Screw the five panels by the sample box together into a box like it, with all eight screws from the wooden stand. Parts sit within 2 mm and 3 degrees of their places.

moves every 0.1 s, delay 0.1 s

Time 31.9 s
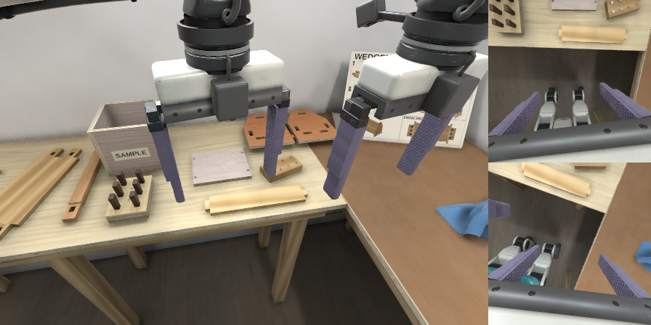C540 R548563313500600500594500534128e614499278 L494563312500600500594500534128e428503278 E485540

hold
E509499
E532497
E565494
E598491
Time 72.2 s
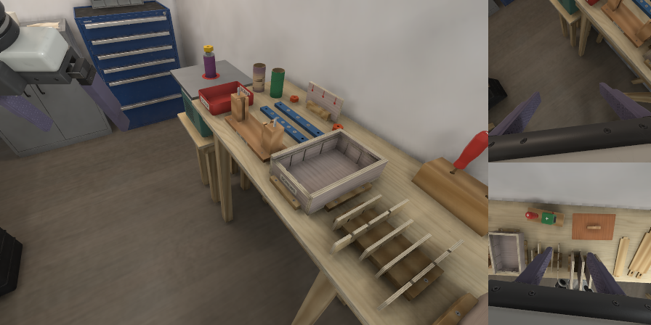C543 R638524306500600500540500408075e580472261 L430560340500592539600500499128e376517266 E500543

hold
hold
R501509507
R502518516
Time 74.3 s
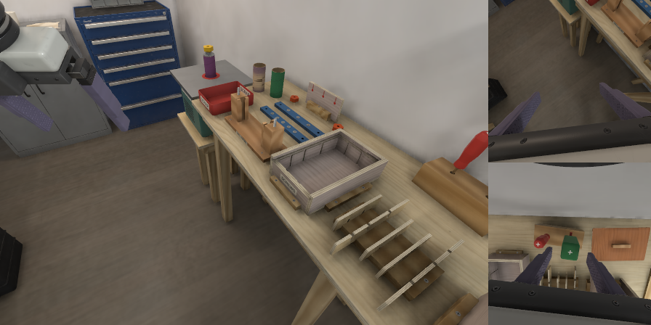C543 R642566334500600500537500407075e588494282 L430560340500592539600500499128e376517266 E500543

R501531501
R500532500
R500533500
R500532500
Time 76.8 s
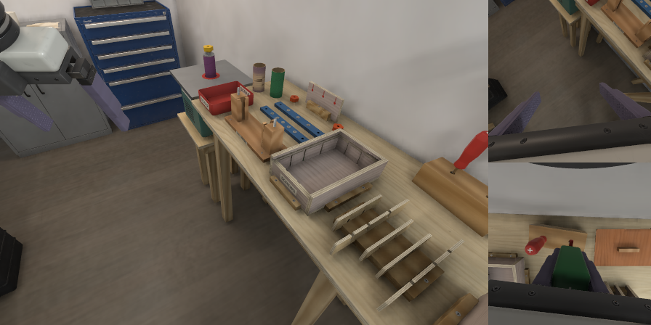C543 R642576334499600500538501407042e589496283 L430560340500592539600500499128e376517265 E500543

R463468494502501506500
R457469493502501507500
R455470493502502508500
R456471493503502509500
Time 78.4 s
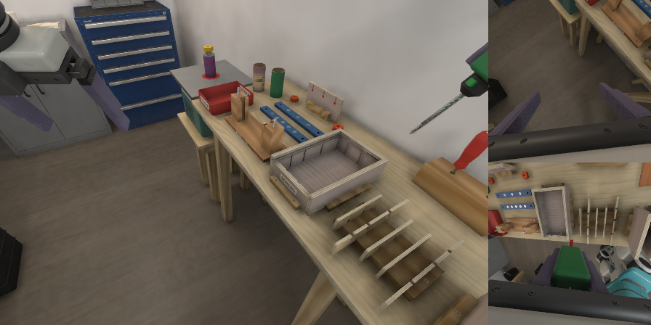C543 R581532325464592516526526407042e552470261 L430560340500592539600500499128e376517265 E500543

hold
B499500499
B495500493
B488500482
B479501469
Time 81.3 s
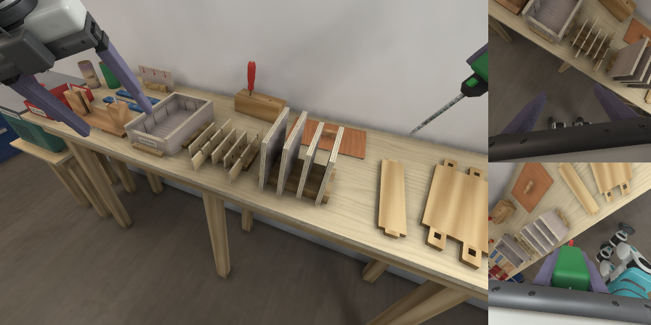C543 R581532325464592516526526407042e553470261 L447556337519594528595475520103e380515271 E500543

L548487493486481476460e507499508
L545489494485481476470
L543490494484481477500
L541491495483481478500
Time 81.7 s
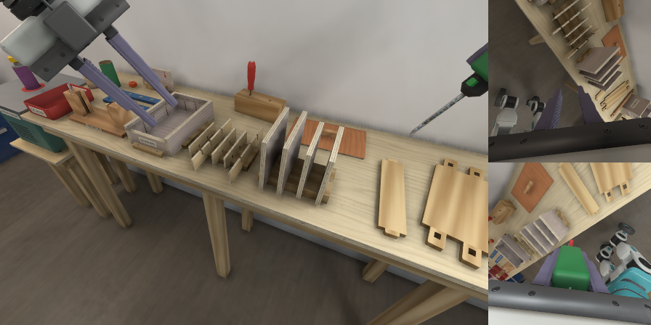C543 R581532325464592516526526407042e553470261 L469550334546587517570453553034e384515275 E500543

L539492496483481478500
L537493497483481478500
L535494497482481479500e498508501
L533495498481481480500e498506500
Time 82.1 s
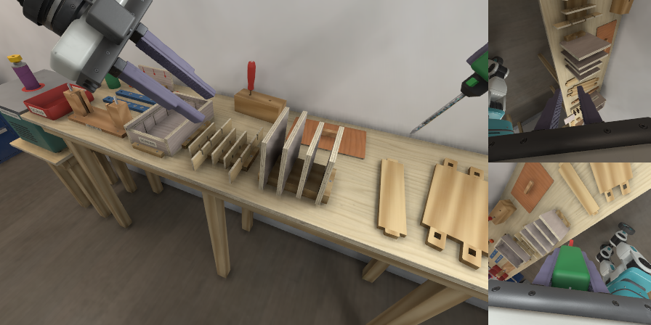C543 R581532325464592516526526407042e553470261 L488546332570570513529455585034e385519277 E500543

L531497499480482480500e497509500
L529498499479482480500e498510501
L526499500479482481500e498507500
L525499500479482481500
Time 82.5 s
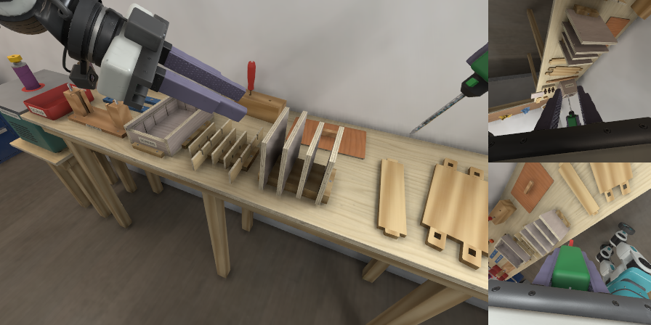C543 R581532325464592515526526407042e553470261 L502545331584551515493482598034e384522278 E500543

L524500501478483481500
L523501502478483481500
L521503503477483481500
L520503502477484482500
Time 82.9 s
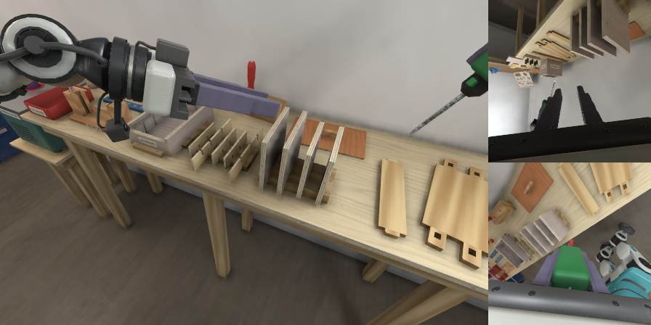C543 R581532325464592515526526407042e553470261 L511545332591535523470516594034e385523279 E500543

L519504502477484482500
L518504503477484482500
L516506504477485481500e522480511
L515508505476485481500e522494515
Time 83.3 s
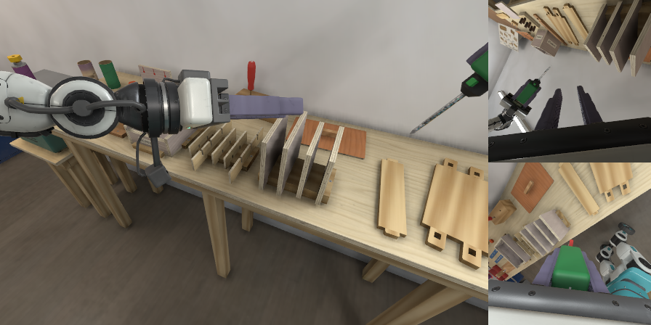C543 R581532325464592516526526407042e553470261 L520547332591521535459556572034e391512281 E500543

L515510505476485481500e522503518
L515510504477485481500
L515511503477486481500
L515513503477487480500
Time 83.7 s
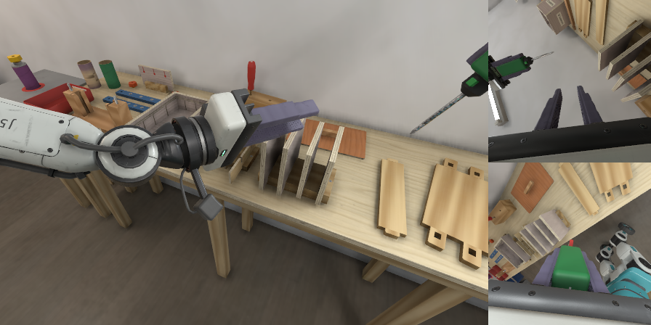C543 R581532325464592516526526407042e553470261 L527552334586511550468588536034e401513289 E500543

L514515503478487479500
L513517503478487479500e522538518
L513518503478488478500e523542515
Re500499500 L513520503478489477500e524546511
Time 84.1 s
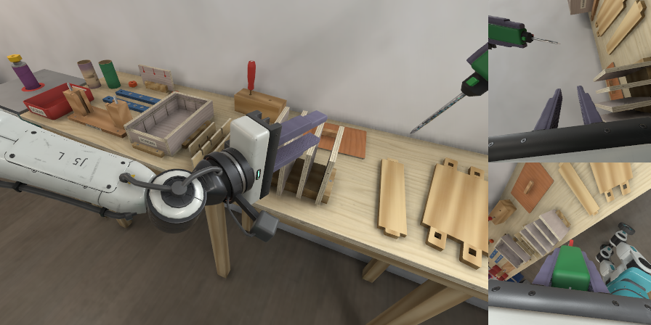C543 R581532325464592515526526407042e553470261 L534559336576505565499600494034e411528297 E500543

L512523503479489476500e523551507
L511526502480490476500e522552502
L510528502481491475500e522554496
L510530502482491474500e521555491
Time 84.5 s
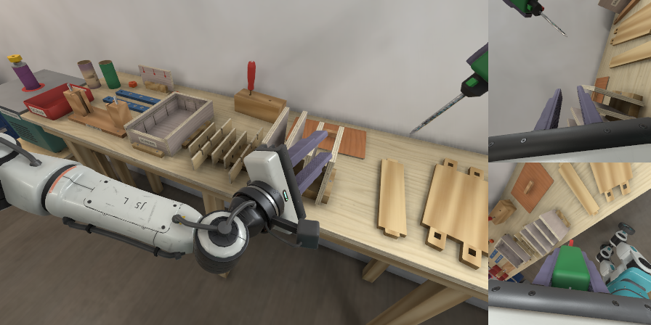C543 R581532325464592516526526407042e553470261 L539570337566502575537586465034e421550300 E500543

L509533502482491473500e521555485
L508536501483492472500e520553480
L507537501484492472500e521549477
L507537501484492473500e522543475
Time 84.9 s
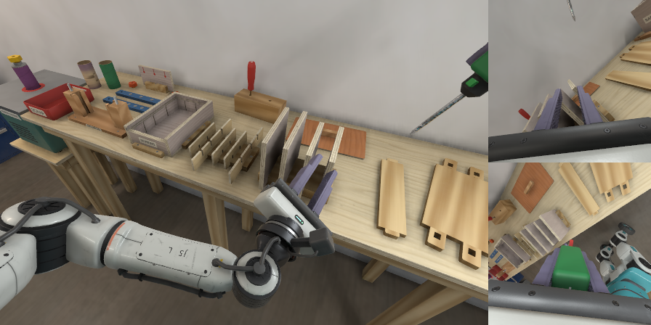C543 R581532325464592516526526407042e553470261 L543586338556499583572551453034e431574294 E500543

L507536501485492474500e522536475
L506533501486493475500e521529477
L505525501489495481500
L503517501492497488500
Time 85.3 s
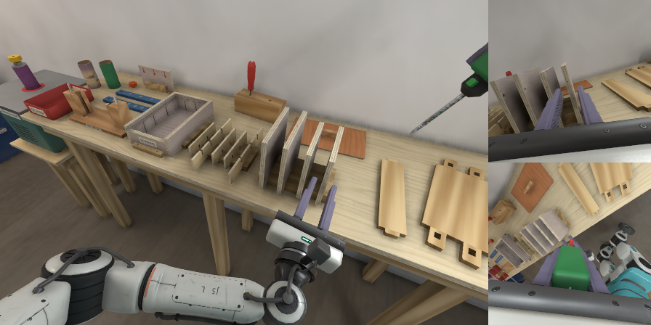C543 R581532325464592516526526407042e552470261 L546601338545499589589509455034e440590283 E500543

L501509500496499494500
hold
L500500500500500500500
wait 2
L505499510
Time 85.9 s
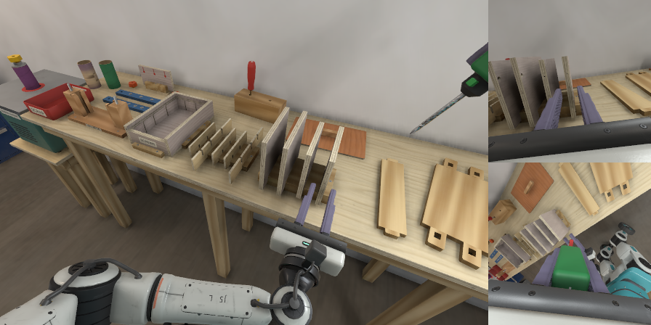C543 R581532325464592516526526407042e553470261 L547604339543500590590500457034e443594280 E500543

L510498520
L512499526
L512500526e515490507
L512500526e516489507
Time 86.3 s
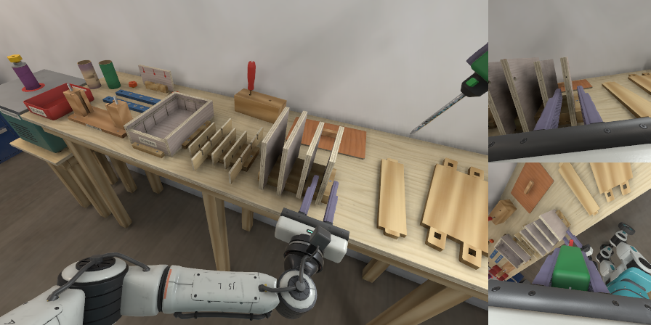C543 R581532325464592516526526407042e552470261 L550604346543500590590500457034e447592281 E500543

L512500525e516491506
L510500522
L508500517
L504500509
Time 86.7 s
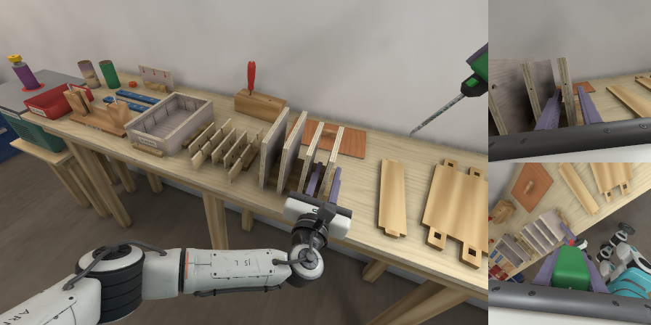C543 R581532325464592516526526407042e552470261 L555604356543500590590500457034e454588284 E500543

hold
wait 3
L500500500500500500466
hold
hold
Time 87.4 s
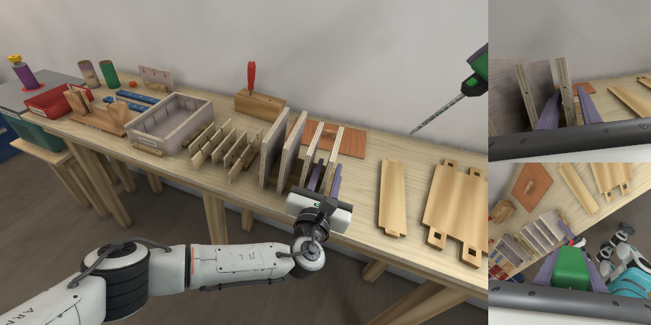C543 R581532325464592516526526407042e553470261 L557604359543500590590500457034e456587284 E500543

hold
hold
hold
hold
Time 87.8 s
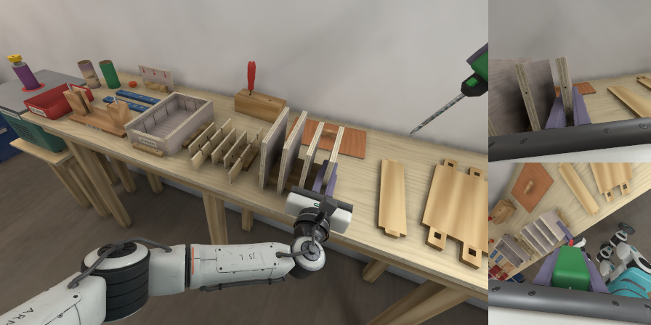C543 R581532325464592516526526407042e553470261 L557604359543500590590500457012e456587284 E500543

hold
L500493500
L500481500
L499470499
L499464497e493488510
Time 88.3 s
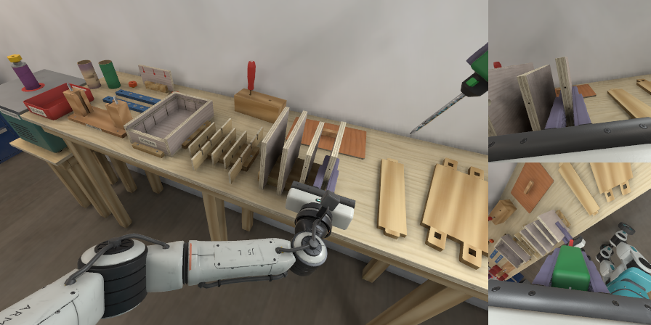C543 R581532325464592515526526407042e553470261 L557598359543500590590500457012e455586285 E500543

L498458496e493485512
L496451494e493485512
L495447493501500502500e494482513
L495446494501500505500e495477515
